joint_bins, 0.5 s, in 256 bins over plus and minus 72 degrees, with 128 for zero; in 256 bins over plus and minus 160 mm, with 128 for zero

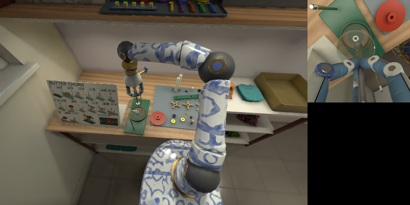R joints 10 45 77 91 -43 81 -130, 426 287 233, -3 -2 -100, -93 -37 3, 2, tips 0 -7 146, 9 5 146, -9 5 146. Torso joints 524. Base. Camera 13 157 738, 58 4 -81, 7 -100 0

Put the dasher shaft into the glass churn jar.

123 133 121 135 123 118 134 8 128 128 128 128 128 128 128 128 128 128 128 128 128
